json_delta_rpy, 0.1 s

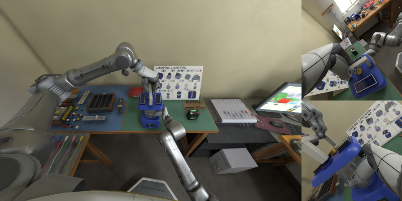R 562 76 165, 29 94 -20, 96 -29 0, 88, tips 10 0 134, 25 104 136, 7 104 135, -11 105 131. L 563 72 304, 1 0 -100, -14 99 0, 9, tips 16 -36 133, 20 -62 135, 8 -61 134, -11 -45 63. Base. Head 8 46. Camera 135 12 680, 69 10 -72, 14 -99 0

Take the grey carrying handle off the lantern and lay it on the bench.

{"right": {"grip": 0.70}, "left": {"position": {"x": -0.3, "y": -0.1, "z": 4.8}, "grip": 0.00}}
